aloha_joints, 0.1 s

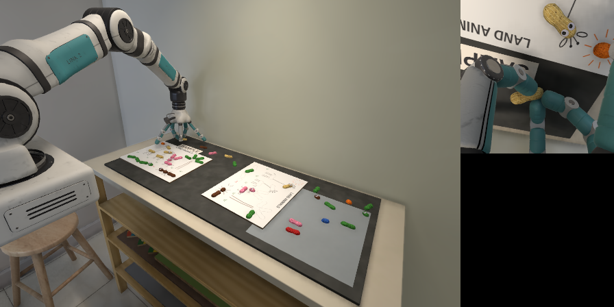R joints -20 61 62 0 59 -31, 697 236 32, -4 -2 -100, 62 79 -4, 11, tips 0 -14 132, 104 -34 136, 8 10 132, -8 12 132, -108 -35 134. Torso joints 669. Base. Camera -5 -543 453, 74 52 -43, 58 -81 3
[-0.353, 1.062, 1.088, 0.000, 1.029, -0.550, 0.07, 0.000, -0.014, 0.132, 0.104, -0.034, 0.136, 0.008, 0.010, 0.132, -0.008, 0.012, 0.132, -0.108, -0.035, 0.134, 0.669, 0.000, 0.000, 0.000]

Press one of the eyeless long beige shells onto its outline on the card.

[-0.288, 0.992, 1.187, -0.014, 1.004, -0.690, 0.06, 0.000, -0.012, 0.132, 0.104, -0.033, 0.136, 0.008, 0.010, 0.132, -0.007, 0.011, 0.132, -0.107, -0.035, 0.135, 0.669, 0.000, 0.000, 0.000]
